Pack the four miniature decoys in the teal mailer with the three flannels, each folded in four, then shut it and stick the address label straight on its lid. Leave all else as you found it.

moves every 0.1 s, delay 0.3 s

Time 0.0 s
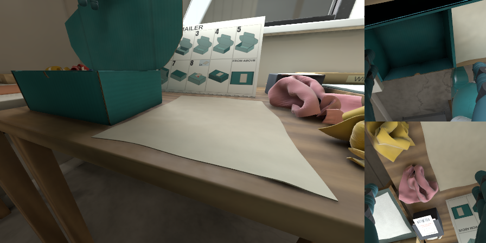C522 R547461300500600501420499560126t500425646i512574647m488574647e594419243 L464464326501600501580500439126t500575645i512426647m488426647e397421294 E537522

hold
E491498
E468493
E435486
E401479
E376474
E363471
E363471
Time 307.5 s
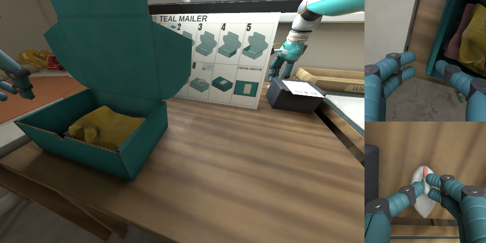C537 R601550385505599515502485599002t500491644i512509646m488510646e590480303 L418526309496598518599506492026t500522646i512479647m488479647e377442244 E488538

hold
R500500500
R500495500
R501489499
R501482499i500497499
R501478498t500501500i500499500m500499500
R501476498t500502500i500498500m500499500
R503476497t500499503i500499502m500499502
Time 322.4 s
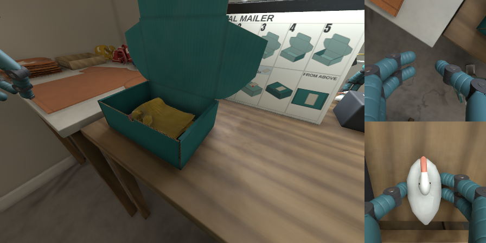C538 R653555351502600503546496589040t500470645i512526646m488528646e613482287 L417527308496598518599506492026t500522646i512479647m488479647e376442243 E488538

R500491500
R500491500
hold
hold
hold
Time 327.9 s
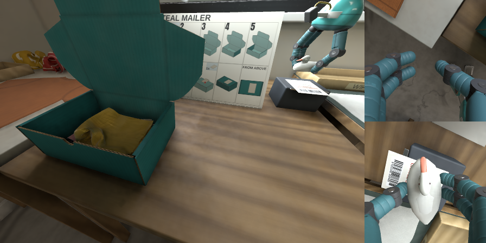C537 R597526354500600504486496599040t500470645i512526646m488528646e623473282 L399526276490598516597506522026t500522646i512479647m488479647e367441208 E488538

R489500507500497500500 L496500489500498500500 B501502487
R490500506500498500500 L497500491500498500500 B501502488
R492500504500498500500 L498500492500498500500 B501502490
R493500503 L498500494 B501501492
R495500503 L499500496500499500500 B501501495
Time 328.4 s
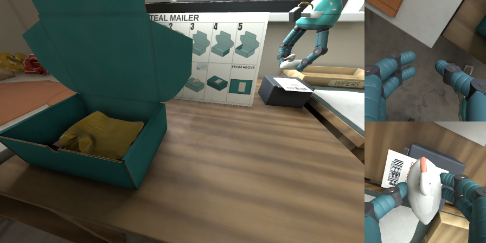C538 R589525357499600504480496598040t500470645i512526646m488528646e617474285 L397525268490598516596506528026t500522646i512479647m488479647e367439199 E488538

L500500497 B501501497
R499500501500499500500
hold
hold
R499500499
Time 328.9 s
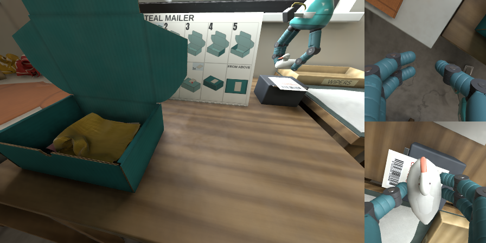C538 R586525359499600504478496598040t500470645i512526646m488528646e614475288 L396525265489598515595506530026t500522646i512479647m488479647e367439196 E488538

R494500493500498500500
R488500486500495500500
R481501478500492500500
R476501473500491500500
R474501471500490500500
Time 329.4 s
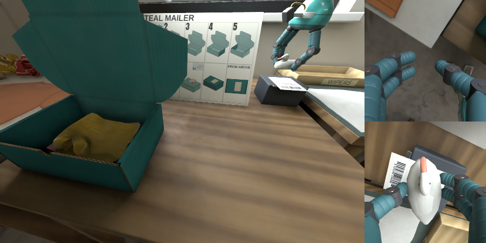C538 R584525357499600504475496597040t500470645i512526646m488528646e614475287 L396525265489598515595506530026t500522646i512479647m488479647e367439196 E488538

R474501471500490500500
R474501471499490500500
R474501471499490500500
R474501471500490500500
R473501471500490500500
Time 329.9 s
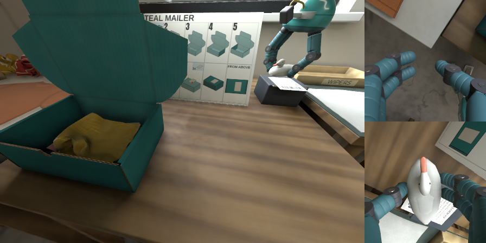C538 R571526343499600504459496591040t500470645i512526646m488528646e619476283 L396525265489598515595506530026t500522646i512479647m488479647e367439196 E488538

R473501471499489500500
R473500472499489501500
R473500473499489501500
R472500472500489500500
R472500473500489500500
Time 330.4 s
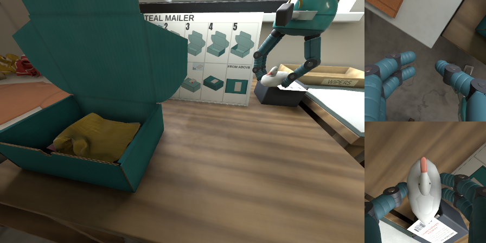C538 R556526327499600504442496581040t500470645i512526646m488528646e618478283 L396525265489598515595506530026t500522646i512479647m488479647e367439196 E488538

R472500473500488500500
R472500473499488500500m500483496e485503512
R472500474499488500500e484495514
R471500474500488500500e481497515
R471500474500489500500e478503515
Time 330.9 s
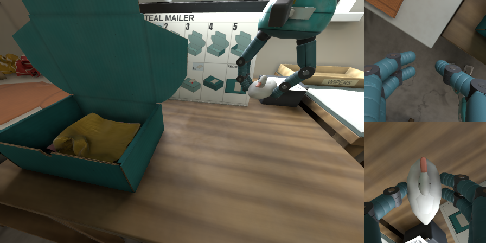C538 R541526312498600503426496567040t500470645i512526646m488528646e613482287 L396525265489598515595506530026t500522646i512479647m488479647e367439196 E488538

R471500475499489500500e475500517
R470500476499488500500e472498518
R468500478500489500500e467498518
R466500481500490500500e464494518
R464500487499491500500e461495516
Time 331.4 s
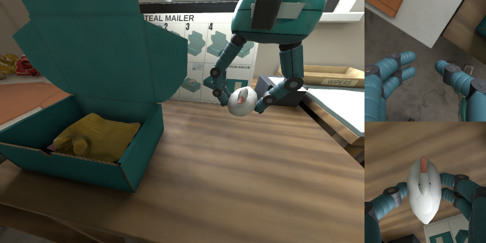C538 R525526299497600502413497550040t500470645i512526646m488528646e602482295 L396525265489598515595506530026t500522646i512479647m488479647e367439196 E488538

R462500491499491500500
R461500495499492499500e457498512
R461500498500493499500e458489511
R460500499500494499500e459488508
R461501500499495499500
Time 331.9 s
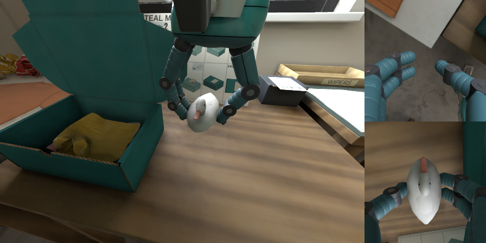C538 R506527291498600501406497533040t500470645i512526646m488528646e581480304 L396525265489598515595506530026t500522646i512479647m488479647e367439196 E488538

R461501501499495500500
R461502501500495500500
R461502503
R461502504500498500500
R462503505
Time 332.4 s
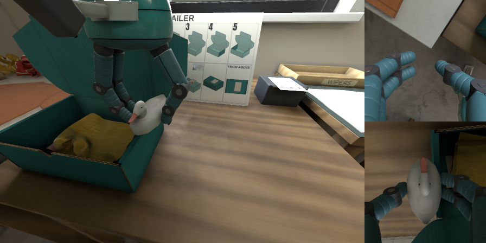C538 R485527291500600500403500523040t500470645i512526646m488528646e559477308 L396525265489598515595506530026t500522646i512479647m488479647e367439196 E488538

R462505506
R465512506
R471519505
R483525502
R494528501
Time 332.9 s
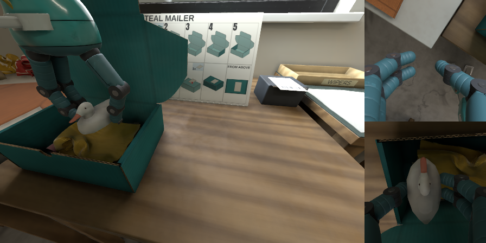C538 R464530294501600500402501520040t500470645i512526646m488528646e539477305 L396525265489598515595506530026t500522646i512479647m488479647e367439196 E488538

R499524500
R501517500
R500508500
hold
hold
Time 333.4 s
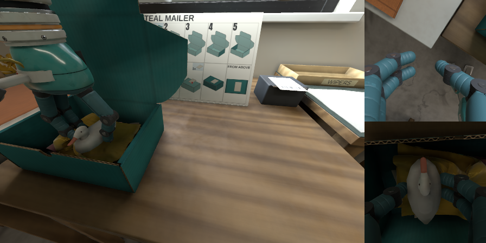C538 R458542294501600500402501520040t500470645i512526646m488528646e532483301 L396525265489598515595506530026t500522646i512479647m488479647e367439196 E488538

hold
R501502500
R501504500
R500505500
R500506500
R500507500
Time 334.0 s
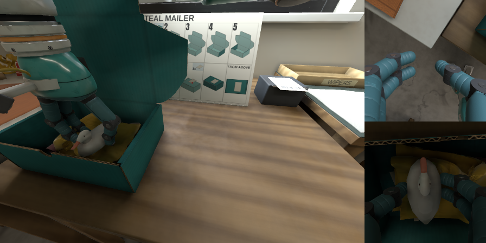C538 R458544294500600500402500520040t500470645i512526646m488528646e532484301 L396525265489598515595506530026t500522646i512479647m488479647e367439196 E488538

R500506500
R499505500
R500503500
R500502500
Ri500484496m500482495
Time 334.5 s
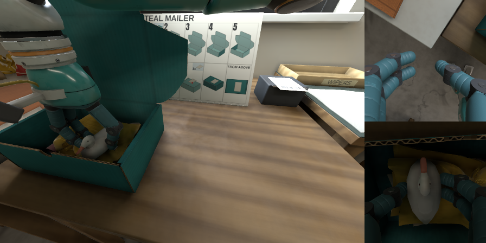C538 R458547294500600500402500520040t500470645i512526646m488528646e532486300 L396525265489598515595506530026t500522646i512479647m488479647e367439196 E488538

R500500500
hold
Rt500522493i500484495
Rt500518495i500488497m500486497
Rt500506498i500499499m500497499
